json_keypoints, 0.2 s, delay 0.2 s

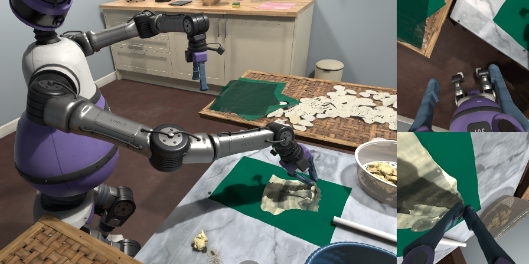R 752 -415 40, 54 -12 -83, 84 11 53, 2. L 513 -11 253, 0 0 -100, 0 -100 0, 100. Camera 260 -1043 687, 19 83 -52, 96 -26 -6
{"right": {"points": [686.4, -401.0, 139.2, 742.3, -416.8, 33.7, 760.9, -414.2, 45.5]}, "left": {"points": [513.4, -11.5, 373.4, 513.5, -71.4, 253.4, 513.3, 48.6, 253.4]}}

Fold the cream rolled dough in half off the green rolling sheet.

{"right": {"points": [690.5, -398.1, 119.3, 754.8, -412.7, 18.5, 770.2, -415.9, 30.8]}, "left": {"points": [513.5, -11.3, 373.4, 513.5, -71.3, 253.4, 513.4, 48.7, 253.4]}}
